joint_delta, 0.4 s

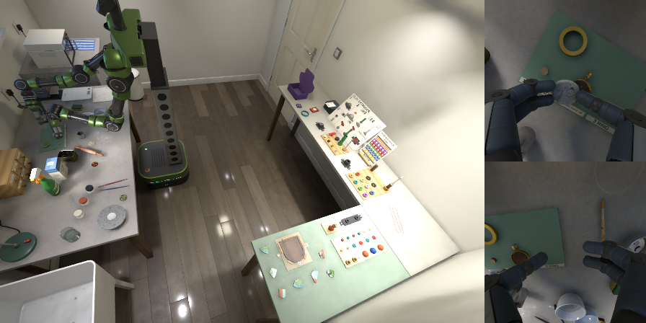R joints -7 52 39 40 -90 91, 731 -69 92, 0 1 -100, 11 -99 -1, 47, tips 0 -33 130, 12 32 131, -12 32 131. L joints -15 17 90 14 -67 129, 650 81 56, 27 22 -94, 53 -84 -4, 27, tips 0 23 128, 12 -21 131, -12 -23 132. Torso joints 559. Base. Camera -150 1447 1342, -28 -53 -80, -94 30 14

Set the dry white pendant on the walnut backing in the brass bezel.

R500500500500500500501t500500500i500501500m500501500 L526558387551528708485t500488494i500510495m500511495
